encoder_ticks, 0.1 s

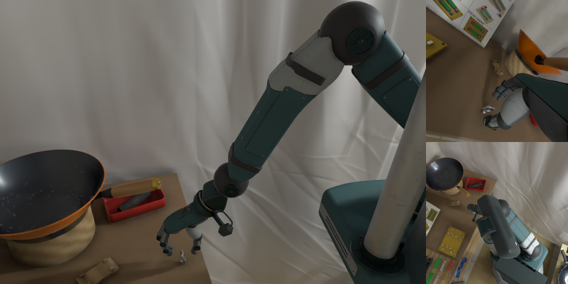R joints -82 37 118 -12 0, 118 529 831, 0 0 -100, 14 99 0, 45, tips 15 17 125, 24 76 126, 6 77 126. Torso joints 611. Base. Camera -425 505 1468, 85 -8 -52, -9 -100 1
1114,2473,3389,1911,2049,45,15,17,125,24,76,126,6,77,126,611,0,0,2048

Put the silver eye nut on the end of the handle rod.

1114,2508,3384,1880,2049,36,15,23,125,24,71,126,6,72,126,611,0,0,2048
